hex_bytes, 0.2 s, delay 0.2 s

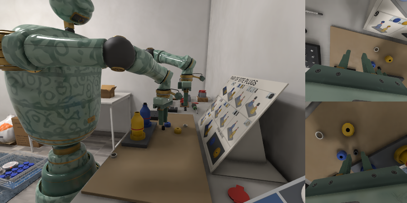R 49 250 680, 0 100 0, -52 0 -86, 29. L 181 191 815, 0 100 0, -19 0 -98, 35. Camera 303, 0 22 98, 100 1 0

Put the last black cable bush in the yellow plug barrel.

80C7FD8A3800800800BC0800800800800800800AEE
